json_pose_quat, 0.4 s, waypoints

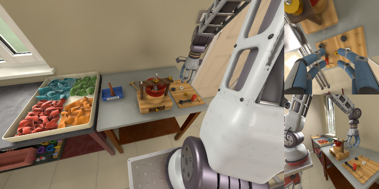R 744 -207 188, -1 0 -100, 95 -32 -1, 30, tips 19 -23 147, 18 23 147, -18 23 147, -18 -23 147. Camera 304 174 583, 67 -14 -73, -21 -98 0
{"arm": {"position": [0.744, -0.207, 0.188], "rotation": [0.004, -0.813, -0.583, 0.002], "gripper": 0.030, "thumb": [0.019, -0.023, 0.147], "index": [0.018, 0.023, 0.147], "middle": [-0.018, 0.023, 0.147], "ring": [-0.018, -0.023, 0.147]}}

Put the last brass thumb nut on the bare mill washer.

{"arm": {"position": [0.748, -0.249, 0.135], "rotation": [0.002, -0.535, -0.845, 0.002], "middle": [-0.018, 0.022, 0.146]}}
